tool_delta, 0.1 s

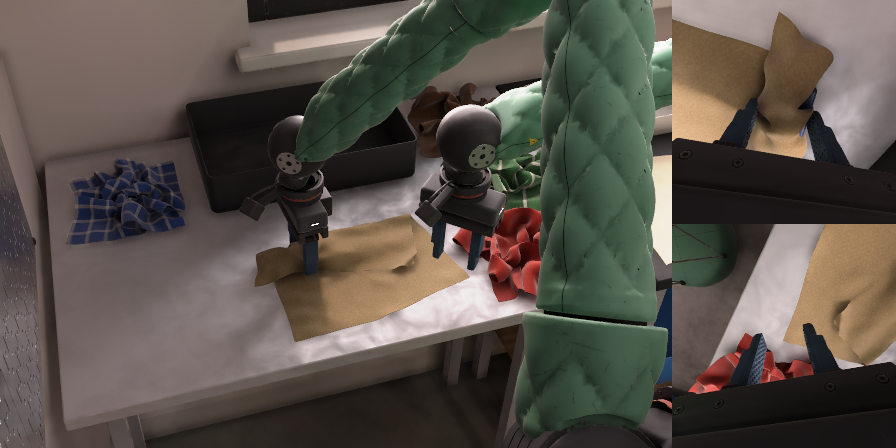R 176 860 917, 0 100 0, -88 0 47, 44. L -52 924 987, 1 100 0, -36 0 93, 56. Camera 943, 0 66 75, 100 0 0

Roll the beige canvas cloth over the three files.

R500500500 L500500500500500500494
